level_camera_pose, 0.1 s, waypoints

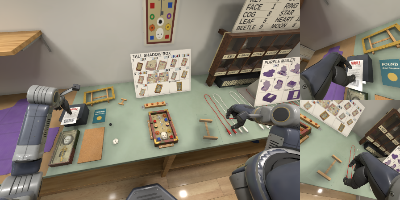R 384 476 300, 0 100 0, 2 0 100, 24, tips 15 19 124, 15 74 125, 7 43 74, -10 40 66, -21 39 59. L -433 494 382, 0 100 0, 66 1 -75, 10, tips 15 -29 125, 15 -65 125, 7 -44 74, -10 -40 66, -21 -39 60. Base. Camera 619, 0 73 68, 100 0 0
R596619325500600500502500600024t500500500i500500500m500500500r500500500l500500500 L392623345500600500566501425010t500500500i500500500m500500500r500500500l500500500 B500500500

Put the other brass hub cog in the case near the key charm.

R598619325500600500503500600024i500499500 L382625356499600501582501442009i499500500m500500499
